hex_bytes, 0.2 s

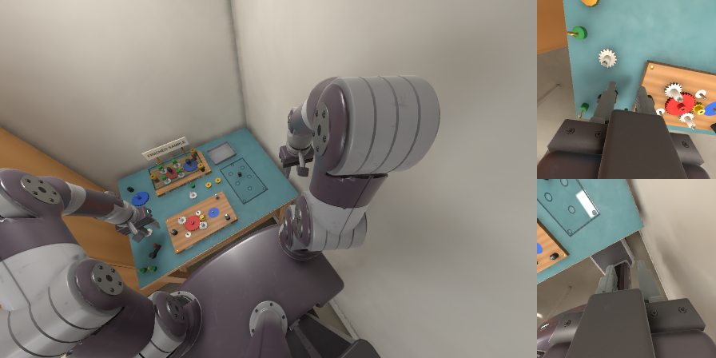R 85 521 350, 0 100 1, 97 -1 26, 36. L -454 689 200, 1 100 0, 85 -1 53, 34. Base. Camera 766, 0 85 52, 100 0 0

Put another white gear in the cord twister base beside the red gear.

8037FB8008008008009F38DE6C083D800800800A24800800800
